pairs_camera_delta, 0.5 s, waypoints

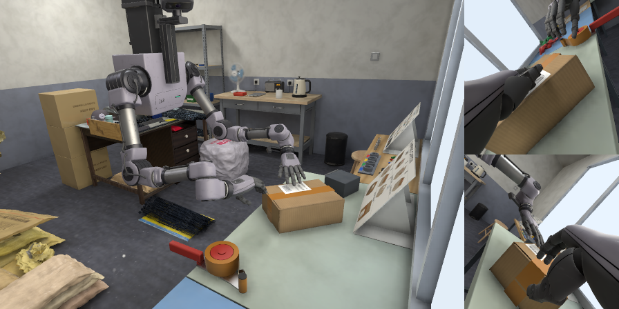R 80 157 1060, 55 63 55, 60 -75 26, 45, tips 15 17 125, 23 77 125, 5 77 125, -13 77 122, -34 78 109. L 244 130 1246, 4 100 7, 1 -7 100, 28, tips 55 -104 75, 30 -143 98, 5 -150 105, -20 -145 97, -45 -123 84. Base. Camera 646, -3 -94 -35

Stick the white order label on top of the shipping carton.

R: position x=-96 y=+56 z=-58 rotation rx=-12.1 ry=-11.8 rz=+6.9 grip=+1 thumb thumb_x=+0 thumb_y=+0 thumb_z=+0 index index_x=+0 index_y=+0 index_z=+0 middle middle_x=+0 middle_y=-1 middle_z=+0 ring ring_x=+0 ring_y=-1 ring_z=+0 little little_x=+0 little_y=+0 little_z=+0 | L: position x=-15 y=+24 z=+6 rotation rx=+0.2 ry=+0.0 rz=+0.2 grip=+2 thumb thumb_x=+0 thumb_y=+0 thumb_z=+0 index index_x=+0 index_y=+0 index_z=+0 middle middle_x=+0 middle_y=-3 middle_z=-3 ring ring_x=+0 ring_y=+0 ring_z=+0 little little_x=+0 little_y=+0 little_z=+0 | base forward=+0 left=+0 turn_left=+0.0
